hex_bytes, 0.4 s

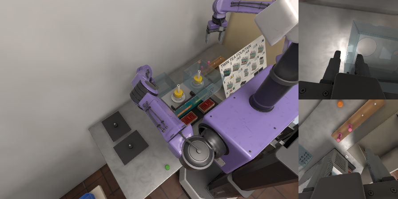R 314 691 859, 0 100 0, 99 0 11, 70. L -118 918 656, 1 100 0, 84 -1 54, 32. Base. Camera 1004, -11 83 54, 99 13 0

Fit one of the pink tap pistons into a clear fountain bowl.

8008008008008008003FB805802804800800800FF8800800800
